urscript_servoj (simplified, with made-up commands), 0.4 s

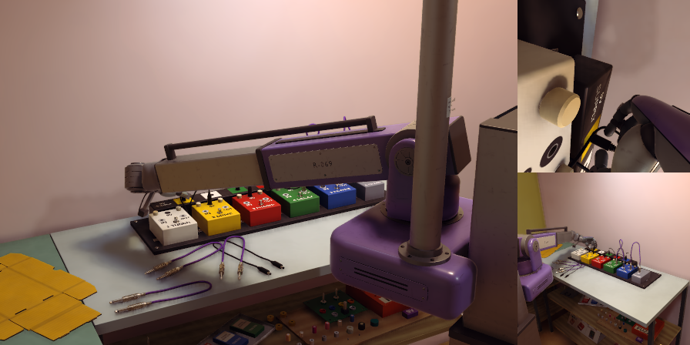R joints -9 76 291 -68 -76 23, 823 -83 77, -36 -81 -46, 93 -36 -9, 5, tips 17 30 104, 18 66 105, 7 35 82, -9 31 77, -18 32 69. Torso joints 703. Base. Camera -528 1167 797, 61 -71 -34, -76 -65 -2
servoj([-0.1502, 1.3212, 0.291, -1.1800, -1.3276, 0.3990])
rq_move(242)
set_thumb([0.017, 0.030, 0.104])
set_index([0.018, 0.066, 0.105])
set_middle([0.007, 0.035, 0.082])
set_ring([-0.009, 0.031, 0.077])
set_little([-0.018, 0.032, 0.069])
set_torso([0.703])
set_base([0.000, 0.000, 0.0000])

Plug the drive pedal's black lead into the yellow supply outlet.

servoj([-0.1468, 1.3230, 0.282, -1.1757, -1.2926, 0.4320])
rq_move(236)
set_index([0.017, 0.067, 0.106])
set_middle([0.006, 0.036, 0.086])
set_ring([-0.008, 0.032, 0.078])
set_little([-0.018, 0.033, 0.071])
set_base([0.000, 0.000, 0.0003])
